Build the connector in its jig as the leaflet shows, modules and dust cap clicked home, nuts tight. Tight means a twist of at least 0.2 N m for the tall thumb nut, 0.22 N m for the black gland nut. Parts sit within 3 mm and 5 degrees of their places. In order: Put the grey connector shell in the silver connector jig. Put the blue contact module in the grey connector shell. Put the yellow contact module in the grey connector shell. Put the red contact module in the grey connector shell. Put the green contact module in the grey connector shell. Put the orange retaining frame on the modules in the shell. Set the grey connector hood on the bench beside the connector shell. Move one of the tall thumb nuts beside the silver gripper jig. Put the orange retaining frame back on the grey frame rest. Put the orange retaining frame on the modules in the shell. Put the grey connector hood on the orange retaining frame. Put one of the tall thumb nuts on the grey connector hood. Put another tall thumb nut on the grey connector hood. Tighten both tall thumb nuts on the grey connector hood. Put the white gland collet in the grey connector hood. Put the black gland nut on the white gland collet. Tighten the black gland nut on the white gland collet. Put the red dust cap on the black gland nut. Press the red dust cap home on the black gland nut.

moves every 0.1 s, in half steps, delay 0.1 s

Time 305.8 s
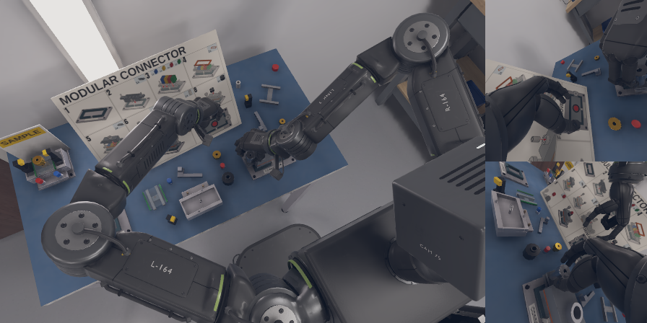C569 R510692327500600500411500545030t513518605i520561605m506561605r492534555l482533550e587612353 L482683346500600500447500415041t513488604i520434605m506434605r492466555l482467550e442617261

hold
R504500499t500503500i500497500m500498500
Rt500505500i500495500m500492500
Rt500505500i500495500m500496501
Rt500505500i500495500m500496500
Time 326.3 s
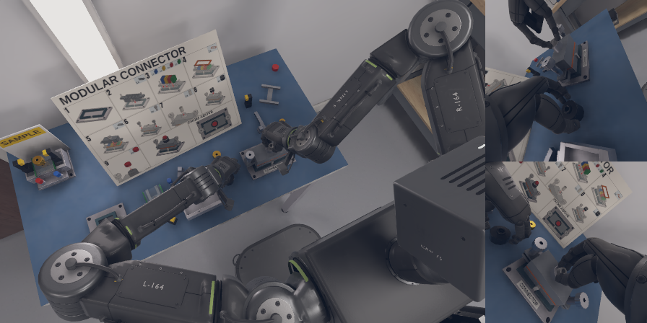C569 R525691334501600503436498577013t513526605i520550606m506553605r492536547l482535543e588600350 L495708315500600500446500416039t513487604i520435605m506436605r492466555l482467550e438631246

R503490499i500506500m500502500r500499504l501498504 Lt500495500i500504500m500505500
R504478501i500501500r500497504l501499504 Lt500501500i500504500m500502500
R505464518500502500500t500496500i500503500m500504500r500498503 L503500499m499500500
R506458540500506500500m500504500r500499503l500500503e538468493 Li499504501
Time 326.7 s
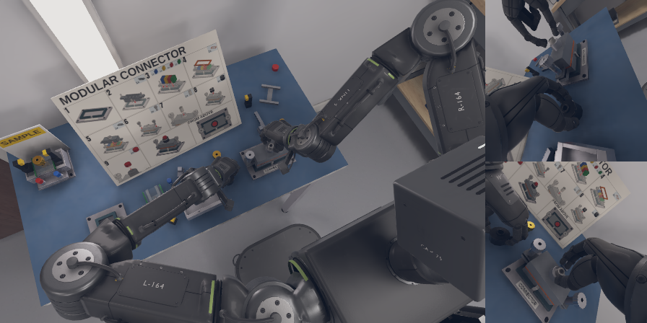C569 R525689334501600503436498577021t513522605i520557606m506556605r492534552l482533548e588599349 L495709315500600500446500416032t513484605i520440605m506439605r492466555l482467550e438631247

R509464575500518500500e545474498 Lt500495499i499499500m500502499
R515476604500530500500 L503496499t501489499i499501500m500505499r500500498l500500499
R517488623499538502500r500500501e550524521 L503482499t501491499m500504499l501500498
R518496632499542502500e546538526 L502462501499498502500i500503499m500504499r500500497
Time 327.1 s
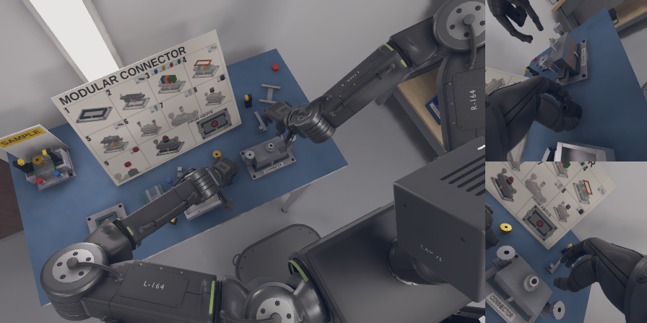C569 R526683347502600503445499584028t513519605i520560606m506560605r492533554l482533550e595595349 L495709315500600500446500416030t513482604i520440605m505439605r492466554l482467549e438632247

R519498635499544502500r500501501e541554528 L502436501497492503500t500492499i500505499m500506499l501500498e499482485
R519500635500546500500e528548524 L504416499494486504500t500491498m500506498r500500498l500500498e501474484
R520500633500546500500e513540517 L506402500492478504500t500490498m500506498r500500498l500500498e502464494
R520500633500546500500e496532511 L513398506490474505500t500488497i499505499m500506498r500500498l500500498
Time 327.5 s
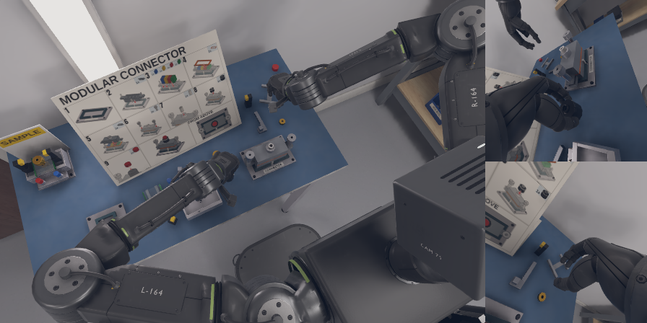C569 R529683370502600501468500595029t513519605i520560606m506560605r492534555l482533550e603603353 L495698316499600498451498413030t513482605i520441605m505440605r492466552l483467547e437628244

R518500632501544503500e487528508 L533408521488470505500t500486497m500507498r500500498
R517500634501544503500e477530507 L556426535485470506500i499506499r499500498l500500498
R519500635501544503500e466534508 L574452550485470506500r499500498
R520502633502546501500 L586476558486470504500l500499499
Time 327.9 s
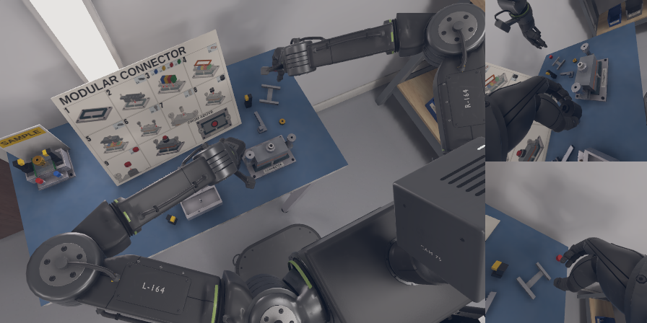C569 R531683393501600500494501600029t513519605i520560606m506560605r492534555l482533550e602607355 L501683319497599490467490406029t513482604i520441605m505440605r492466549l482467545e439620250

R518518624502546501500 L591490561488470505500r500499499l500499499
R515538610502542501500 L592498560489470503500
R511560577504536501500 L586500553491474501500
R507576544504526501500 L576506546492480499500e571496593
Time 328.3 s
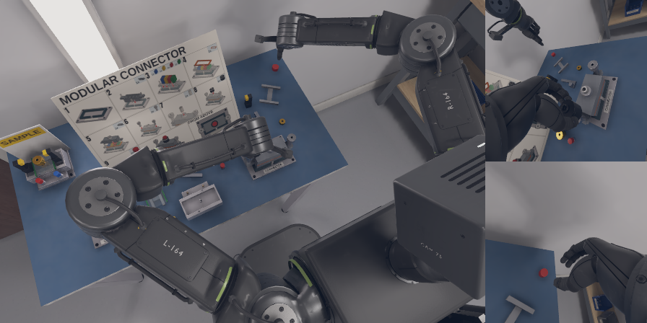C569 R534687414501600498520501598029t513519605i520560606m506560605r492534555l482533550e594616356 L516681330497598481484481403029t513482604i520441605m505440605r492466548l482466544e449615274

R503578518504516501500 L556514533496488501500r500499499l500499499
R499570502502508501500 L537524521
R499552497502504501500 L520526509500496500500
R499536496 L508524502
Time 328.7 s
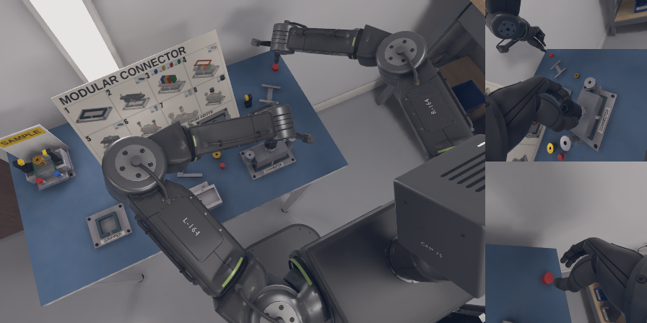C569 R535700418500600499529501596029t513519605i520560606m506560605r492534555l482533550e587626356 L525684336498598478491478403029t513482604i520441605m505440605r492465547l482465543e459615287

R499520496
L501506498
hold
hold
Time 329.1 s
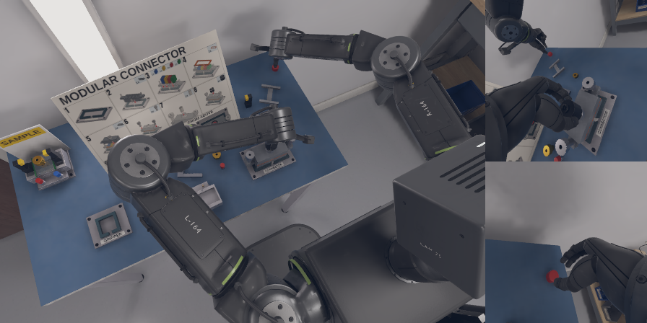C569 R534703418500600500530500596029t513519605i520560606m506560605r492534555l482533550e586630356 L525687336498598478492478403029t513482604i520441605m505440605r492465547l482465543e460617288

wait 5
L499500497
R501498496
hold
hold
L499500497
L499502497501502498500
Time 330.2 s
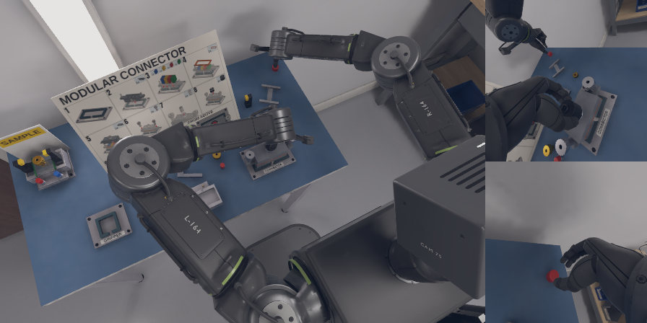C569 R534703418500600500530500596029t513519605i520560606m506560605r492534555l482533550e586630356 L525687336498598478492478403029t513482604i520441605m505440605r492465547l482465543e460617288

hold
L501504496
L501504496
L501504496
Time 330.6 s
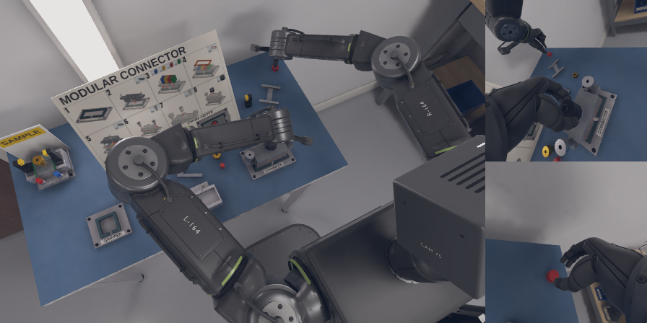C569 R534703418500600500530500596029t513519605i520560606m506560605r492534555l482533550e586630356 L525687336499598478491478403029t513482604i520441605m505440605r492465547l482465543e459617288

L501504496
L499504496502500501500
L500502494511500499500
L499502489520500498500
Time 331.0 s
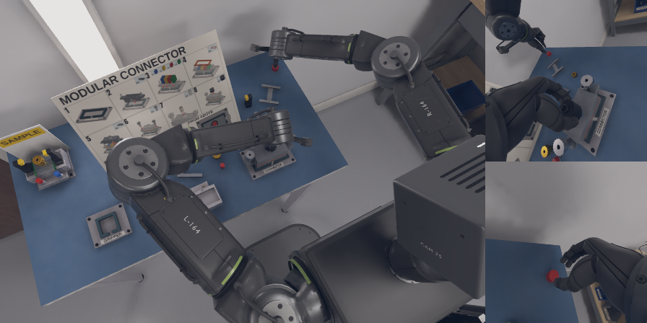C569 R534703418500600500530500596029t513519605i520560606m506560605r492534555l482533550e586630356 L525688335499598479491479403029t513482604i520441605m505440605r492465547l482465543e459618288

L500502487526500498500
L500502487528500497500
L499504489524500497500
L501506492520500498500
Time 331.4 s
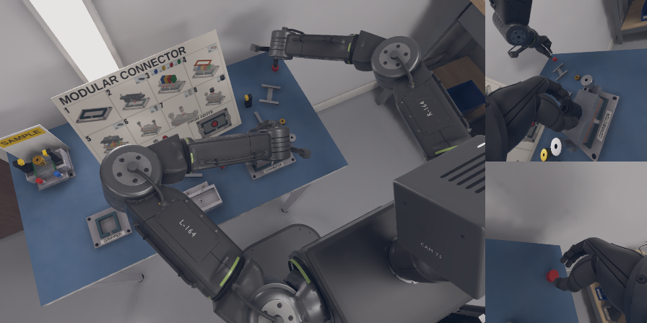C569 R534703418500600500530500596029t513519605i520560606m506560605r492534555l482533550e586630356 L525689334500600493491493401029t513482604i520441605m505440605r492465547l482465543e456620285

L501506496
L501508496
hold
hold
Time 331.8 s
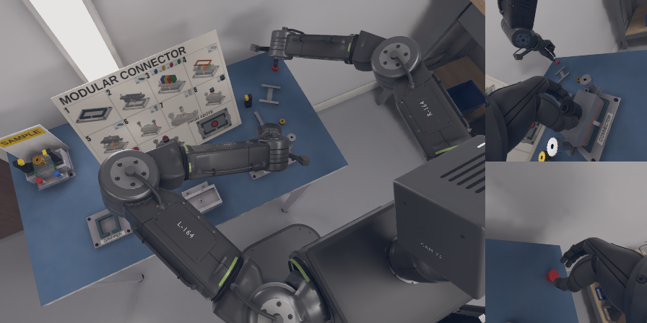C569 R534703418500600500530500596029t513519605i520560606m506560605r492534555l482533550e586630356 L525690334501600500491500400029t513482604i520441605m505440605r492465547l482465543e455623284

hold
R499498497 L499500497500514500500e494492492
L501500498500528500500
L499500497500540500500
L499500497500542500500t499490498i500505499m499506499r500499500
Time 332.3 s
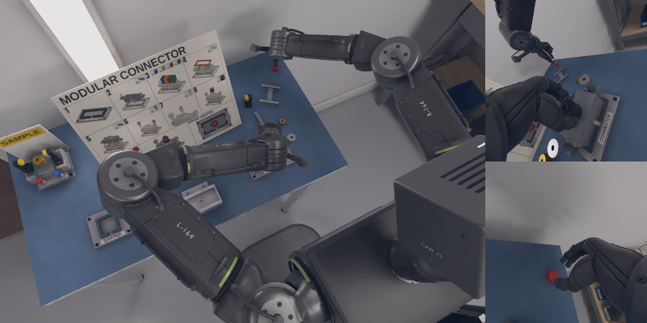C569 R534703418500600500530500596029t513519605i520560606m506560605r492534555l482533550e586630356 L525690334501600500484500401029t513482604i520441605m505440605r492465547l482465543e454622283

L499500497500532500500t500497500i500502500m500502500r500499500
Lt500501500i500499500m500499500r500501500
Lt500501500r500501500
Lt499502500i500498500m500498500
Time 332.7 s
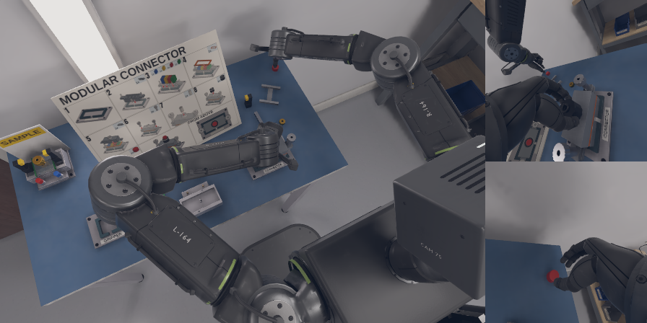C569 R534703418500600500530500596029t513519605i520560606m506560605r492534555l482533550e586630356 L525690334501600500466500406031t514483605i520440606m505439605r492464547l482465543e452621281

Lt499502500i500498500m500498500
Lt499504500i500495500m500495500r500500501l500500501
Lm500497500r500502502
Lm500498500r500501505l500501503
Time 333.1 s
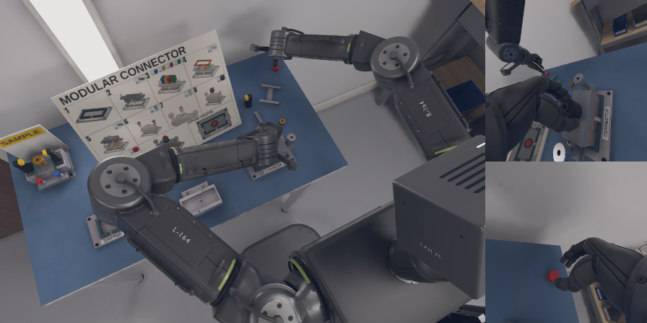C569 R534703418500600500530500596029t513519605i520560606m506560605r492534555l482533550e586630356 L525690334501600500465500406038t513486605i520436606m505435605r492465548l481465543e452621280

Lr500501504l501502505
hold
Lr500500502l500500502
Ll500500501
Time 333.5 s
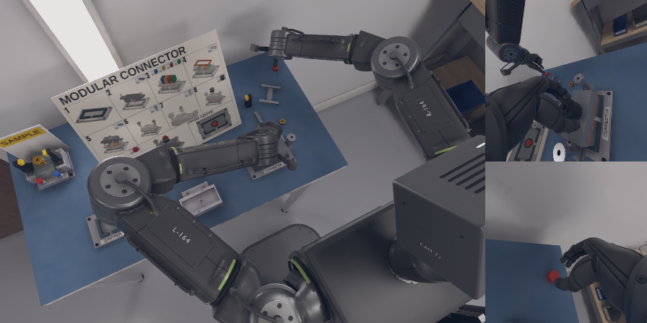C569 R534703418500600500530500596029t513519605i520560606m506560605r492534555l482533550e586630356 L525690334501600500465500406041t513487605i520434606m505434605r492466553l482467548e452621280

Lr500500502l500500501
L501498498501494503500l501501502
L501498498501462503500r500500502l500500501e513506519
L503498499499426502500l500500501
L503498499500398500500e554498562
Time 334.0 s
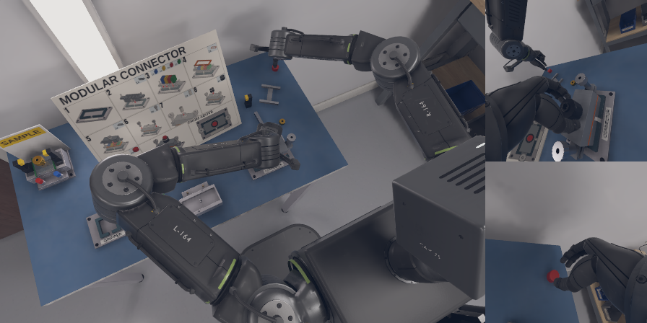C569 R534703418500600500530500596029t513519605i520560606m506560605r492534555l482533550e586630356 L524690334500600500476500403041t513487605i520434606m505434605r492466555l482467549e453621281

L504498499500386500500e581464579
Re500510500 L503498499502384501500e610426582
L503498499501382503500e635396576
R503500497 L500498500501382504500e648394561
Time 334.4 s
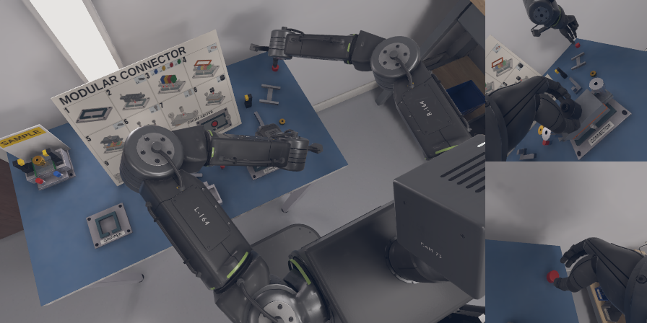C569 R534703418500600500530500596029t513519605i520560606m506560605r492534555l482533550e586630356 L525690334502600499540498408041t513487605i520434606m505434605r492466555l482467550e464617293

L500496500501382504500t500497500i500503500m500503500e647408546
L498494499501382504500t500495500i500505500m500505500e633432531
L499496497501388503500t500495500i500506500m500505500e611456521
L501496498501420503500t500495500i500505500m500505500
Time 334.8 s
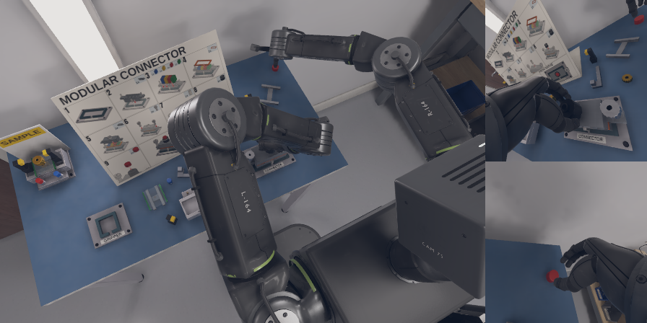C569 R534703418500600500530500596029t513519605i520560606m506560605r492534555l482533550e587631356 L525690334501600500589499454035t513485605i520437606m505437605r492466555l482467550e488601302

L501496498502456501500t500498500i500501500m500501500e538490506
L501498498500484500500t500493499i499503499m500504499r500500499l500500499
L499498496t501488497i499506498m500507497r500500497l501500498
Lt502486496i499507498m500508497
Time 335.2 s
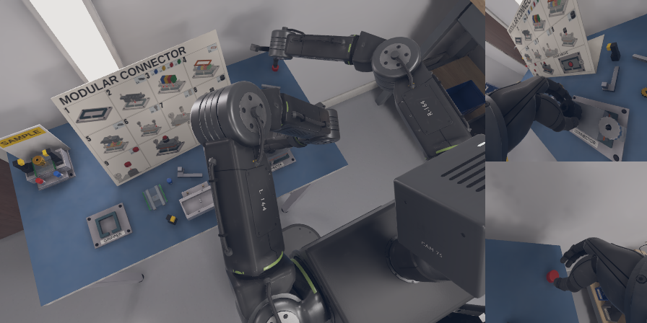C569 R534703418500600500530500596029t513519605i520560606m506560605r492534555l482533550e587631356 L525690334500600500598500480031t512482605i520440605m505438606r492466555l482467549e497598303

Lt502485496i499508498m500510497l501500498
Lr500500498l500500498
Lr500500498
L499496496r500500498l500500498
hold
Li499507499r500500498l500499498
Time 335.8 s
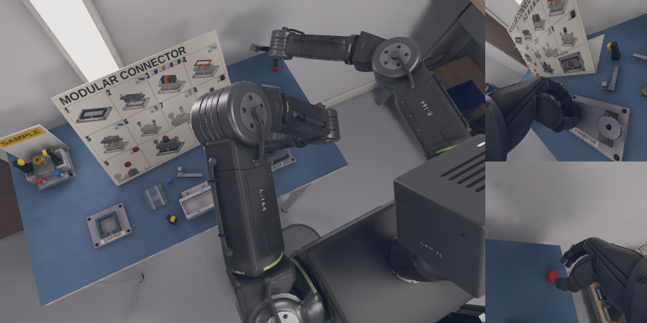C569 R534703418500600500530500596029t513519605i520560606m506560605r492534555l482533550e587631356 L525690334500600500598500479029t513482604i520441605m506439605r492467551l482467546e497598303

hold
hold
L499498496500544500500t501482496i499509498m499510497r500499499l500499499e466508495
L499498497500588500500t501481495m499511496
L499498497500620500500l500499499
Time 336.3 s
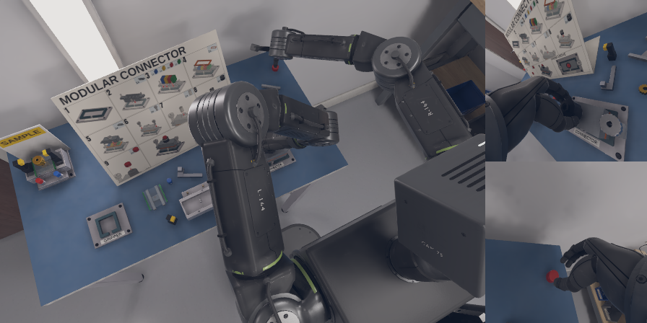C569 R535703418500600500530500596029t513519605i520560606m506560605r492534555l482533550e587631356 L525690334500600500595500468029t514481604i520441605m505440605r492466549l482466544e496598303

L497496495500630500500r499499499e418486461
L499496496500634500500m500509497e383518451
L499498496500636500500e367534442
L499498497503636499500t498482495i499508498r500499499
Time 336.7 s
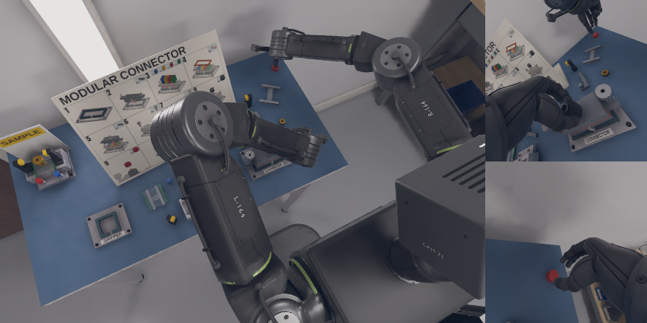C569 R535703418500600500530500596029t513519605i520560606m506560605r492534555l482533550e587631356 L525690334500600499547499412028t515482604i520441605m505440605r491465548l482465543e483597297

L497496495503636499500e415496432
L499496496503636499500t498483495e454466441
L499496497503632499500
L497496497501608498500t498483496
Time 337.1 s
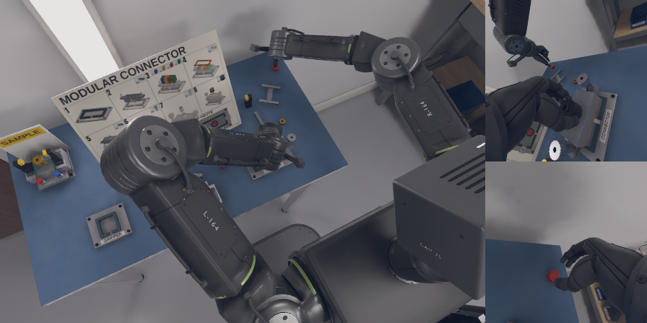C569 R534703418500600500530500596029t513519605i520560606m506560605r492534555l482533550e587631356 L525690334500600499470499405028t514482604i520441605m505440605r492464547l482465543e467598287

L497496497501580498500
L497496497500560500500t498482495
L498496499503550499500
L500496500503548499500e524488510
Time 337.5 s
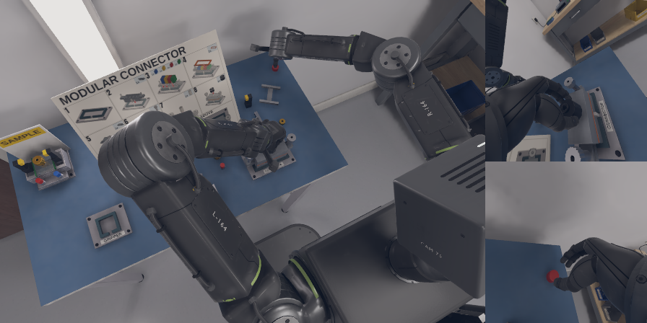C569 R534703418500600500530500596029t513519605i520560606m506560605r492534555l482533550e587631356 L525690334500600500429500429029t513481604i520441605m505440605r492464547l482465543e470591285

L498496499500560500500e513502513
L499498497499588502500t499483496
L499498496499614504500e497542528
L501496496499628502500e484570535
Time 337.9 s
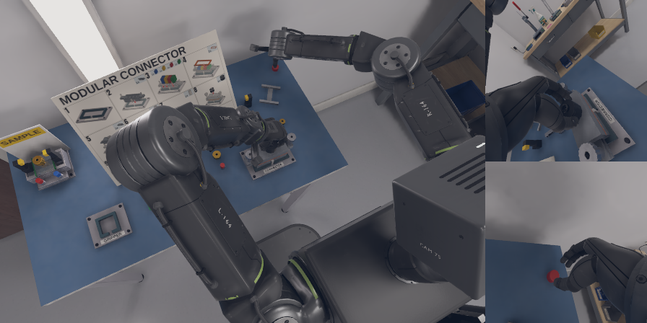C569 R534703418500600500530500596029t513519605i520560606m506560605r492534555l482533550e587631356 L525690334501600500407501463029t513482604i520441605m505440605r492464547l482465543e473591287

L496498499499612502500t499491498i500503499m500505498e479578531
L494500500499570502500t500498500i500499500m500499500
L496500499502512501500t500500499i500498500e477532499
L501498498500448500500t500502500i500499500m500499500
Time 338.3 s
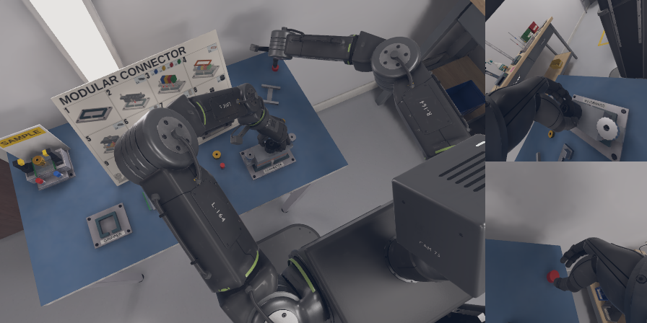C569 R534703418500600500530500596029t513519605i520560606m506560605r492534555l482533550e587631356 L525690334500600500402500519031t513482605i520440605m505439605r492464547l482465543e470601292

L501498498500402500500t500502500i500499500m500499500
L501498498500376500500t500502500i500498500m500497500
L501498498501372498500t500504500i499495500m500496500r500501502l500500501
L501496498503378499500t500503500r500502505l500500503
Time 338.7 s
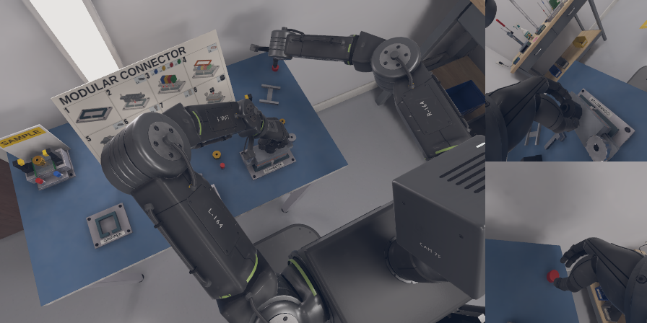C569 R534703418500600500530500596029t513519605i520560606m506560605r492534555l482533550e587631356 L525690334500600499406500466035t513485604i520438605m505436606r492464547l482465543e469597287

L499498497502386501500r500500504l500501503e545452498
L498498499502382501500i500499500m501499500r500500503l501502505e534476507
L494502498499376502500r500500502l501502503e510510516
L496502494499370502500l500500502e487548527
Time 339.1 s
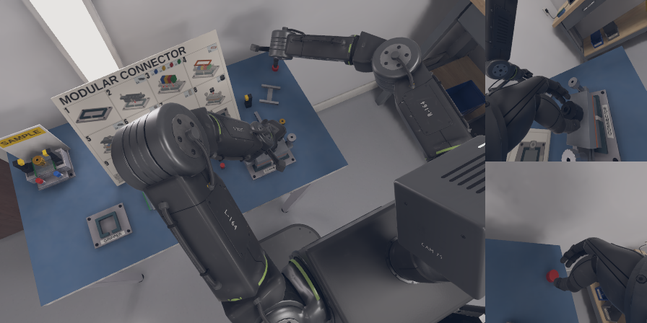C569 R534703418500600500530500596029t513519605i520560606m506560605r492534555l482533550e587631356 L525690335502600501450502413041t513487604i520434605m505434605r492465552l482467547e475588286

L496502492497368501500r500500502l500500502e476582541
L497502491497366503500e493592554
L497502491495366503500r500500502e533570561
L501502492497368501500e586518560
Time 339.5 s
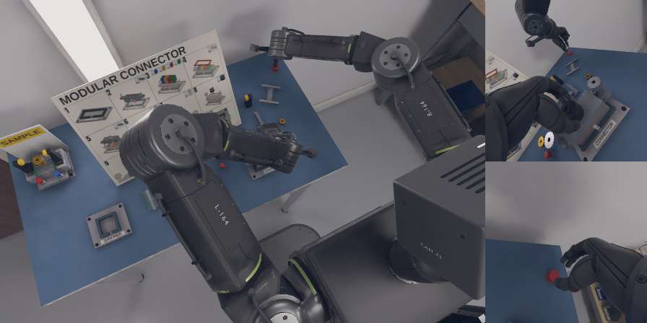C569 R534703418500600500530500596029t513519605i520560606m506560605r492534555l482533550e587631356 L524690335501600501526500403041t513488604i520434605m506434605r492466554l482467550e473598292

L504500495499368502500t500498500i500502500m500503500e618482551
L506498496501366503500t500495500i500505500m500505500e612486543
L503496497499370502500m500505500e603490532
L503498497499406502500t500495500i500505500m500505500
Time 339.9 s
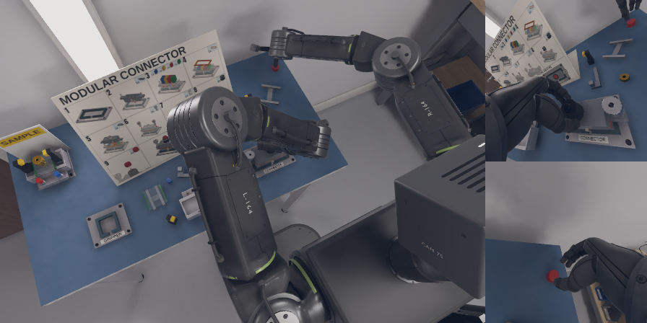C569 R535703418500600500530500596029t513519605i520560606m506560605r492534555l482533550e587631356 L524690334501600500586500450036t513485604i520437605m506437605r492466555l482467550e488599301

L503498497500448500500t500499500i500499500m500501500
L501498498500480500500t501493499i500502500m500503499l500500499
L501500498t502486497i499505499m499505498r500500498l500500498
Lt501490498i500504499m499505498l501500498
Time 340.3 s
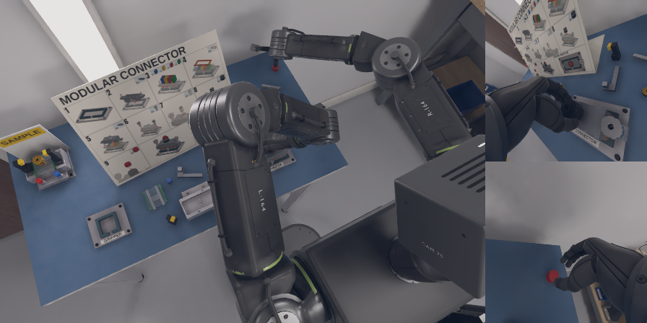C569 R534703418500600500530500596029t513519605i520560606m506560605r492534555l482533550e587631356 L525690334500600500598500480032t512484604i520439605m506440605r492466555l482467550e497598303

Lt501492499m500503499r500500498l501500498
L499498497500520500500t501489498i500504499m500505498r500500498l501500498
L499500497500562500500r500500498e459506491
L499498497500600500500t501486497i499506499m500507498r500500498l500500498e446490478
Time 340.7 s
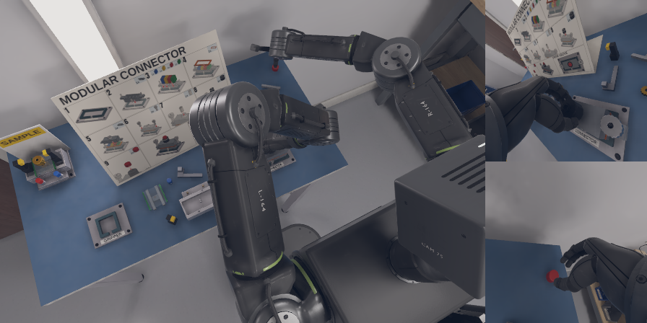C569 R534703418500600500530500596029t513519605i520560606m506560605r492534555l482533550e587631356 L525690334500600500596500474030t512483604i520440605m505440605r492466552l483467547e497598303

L499498497500624500500t501485497i499507499r500500498l500500498
L499498496500632500500t501483496i499508499m500508498r500500498e408498459
L501500496500634500500t501481496m500508498r500500498l500500498e373530450
L501500496500634500500t501480495i499509498m500509497r500500498
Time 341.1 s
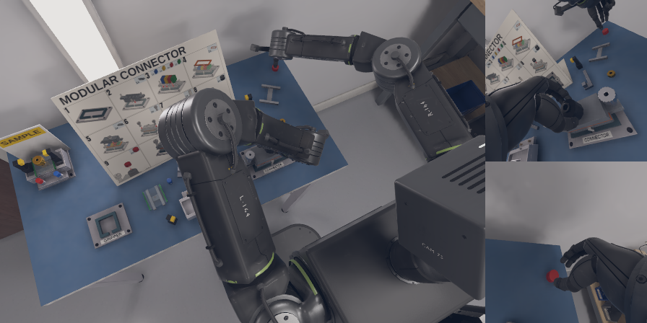C569 R534703418500600500530500596029t513519605i520560606m506560605r492534555l482533550e587631356 L525690334500600499556500417029t512482604i520440605m505441605r492466550l482467545e486597298

L499500497503634499500t501481495r500499498l500499499
L501498496503634499500l500499499e430486437
L501498496501636498500
L501498496500624500500
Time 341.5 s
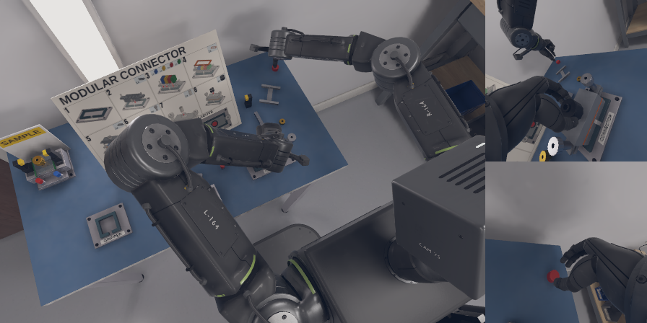C569 R534703418500600500530500596029t513519605i520560606m506560605r492534555l482533550e587631356 L525690334500600500482500402029t512482604i520440605m505441605r492465548l482466543e468599288

L499498496501598498500r499499499l500499499
L499498497501572498500
L499498497501558498500
L501498498500552500500e534480513
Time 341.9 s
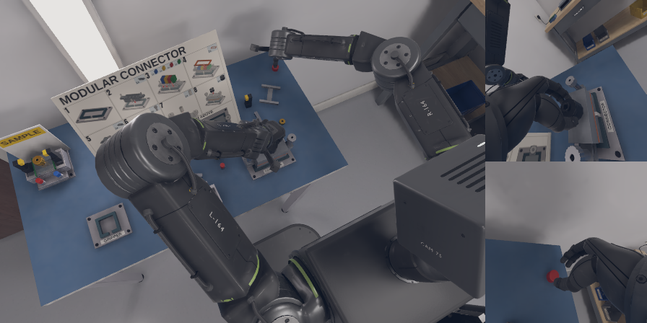C569 R534703418500600500530500596029t513519605i520560606m506560605r492534555l482533550e587631356 L525690334500600500431500427029t512482604i520440605m505441605r491464547l482465542e469592285

L501498496500560500500
L501498496499584502500e508516520
L501498496499608502500
L501498496499624502500e489564534
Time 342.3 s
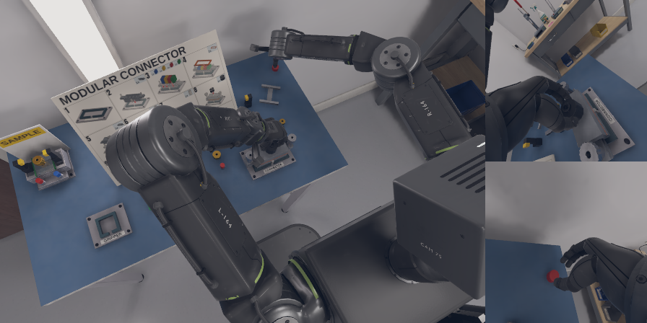C569 R534703418500600500530500596029t513519605i520560606m506560605r492534555l482533550e587631356 L525690334501600501408501461029t512482604i520440605m505441605r491464547l482465542e473591287

L499498497499618502500t500488498i499506499m500506499e481580534
L497500497499578502500t500497500i500501500m500501500
L496500499500524500500t500501500i500499500m500499500e481538506
L499500496500458500500t500501500i500498500m500499500
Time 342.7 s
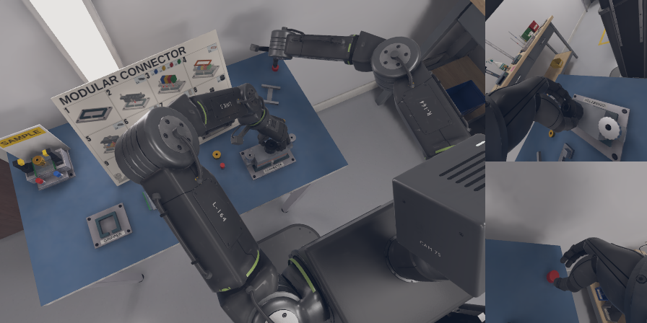C569 R534703418500600500530500596029t513519605i520560606m506560605r492534555l482533550e587631356 L525690334500600500402500519031t512483605i520439605m505440605r491464547l482465542e471601292

L499500496500410500500t500502500i500498500m500498500
L499500496500380500500t500502500i500498500m500498500
L501498498501370498500t501504500i500496500m500495500r500500501l500500501
L502496501501366498500r500501505l500502504
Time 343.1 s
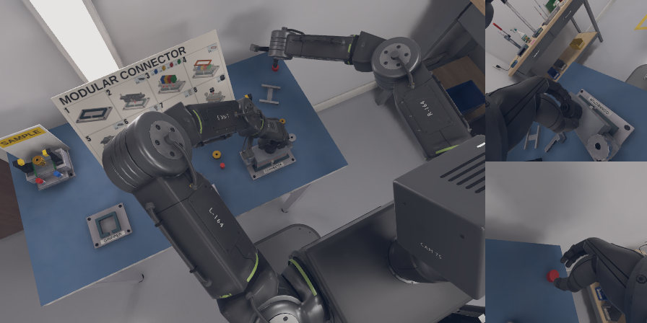C569 R534703418500600500530500596029t513519605i520560606m506560605r492534555l482533550e587630356 L525691334500600500405500470035t512485605i520437605m505438605r491464547l482465542e469597288

L500496500503364499500t501502500r500501504l500501503e547450498
L498498499502364501500l501502505e532478506
L493502496499364502500t500499500r500502503l500500503e503520518
L492504493497366503500e482560530
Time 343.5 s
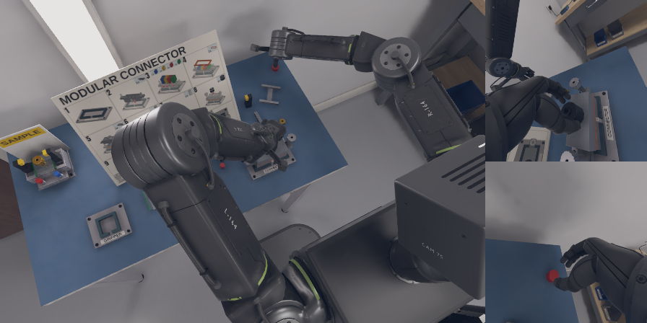C569 R534703418500600500530500596029t513519605i520560606m506560605r492534555l482533550e587631356 L526690335502600501454502411042t513489605i520434605m505434606r491465551l482467547e475588287

L494502492497366503500r500501503l500500501e479588544
L495502490497366503500t500498500l501500501e505588556
L499500491497366503500t500499500e549554562
L501500492497366501500r500499501e602498556
